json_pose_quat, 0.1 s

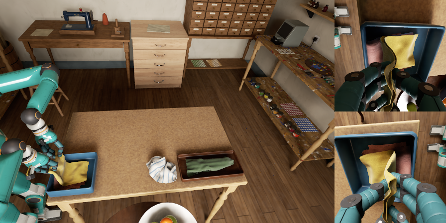R 368 -63 146, 21 17 -96, -98 1 -22, 0, tips 0 -7 146, 12 6 148, -12 5 147. L 373 15 146, 21 -19 -96, 98 0 22, 0, tips 0 7 146, 12 -4 147, -12 -5 148. Base. Camera 770 -598 1000, 15 71 -69, 99 -14 7
{"right": {"position": [0.368, -0.063, 0.146], "rotation": [0.137, -0.704, 0.697, -0.016], "gripper": 0.000, "thumb": [0.000, -0.007, 0.146], "index": [0.012, 0.006, 0.148], "middle": [-0.012, 0.005, 0.147]}, "left": {"position": [0.373, 0.015, 0.146], "rotation": [0.145, 0.706, 0.693, 0.009], "gripper": 0.000, "thumb": [0.000, 0.007, 0.146], "index": [0.012, -0.004, 0.147], "middle": [-0.012, -0.005, 0.148]}, "base": [0.000, 0.000, 0.000]}

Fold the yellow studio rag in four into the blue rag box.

{"right": {"position": [0.360, -0.064, 0.134], "rotation": [0.125, -0.704, 0.699, -0.004], "thumb": [0.000, 0.017, 0.133], "index": [0.012, -0.014, 0.138], "middle": [-0.012, -0.012, 0.138]}, "left": {"position": [0.365, 0.016, 0.135], "rotation": [0.130, 0.707, 0.695, -0.001], "thumb": [0.000, -0.017, 0.133], "index": [0.012, 0.015, 0.138], "middle": [-0.012, 0.014, 0.138]}}
